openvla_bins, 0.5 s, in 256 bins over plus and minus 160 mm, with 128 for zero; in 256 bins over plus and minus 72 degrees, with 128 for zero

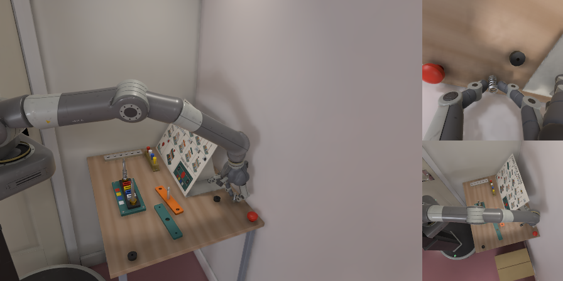R 100 230 1156, 3 79 61, -66 -44 61, 18, tips 0 -21 176, 30 124 157, 0 20 179, -30 124 157. Base. Camera 1543, 9 -88 -46

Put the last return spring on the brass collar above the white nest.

128 123 125 128 128 128 0 128 134 125 128 117 136 128 118 123 128 118 136 128 128 128
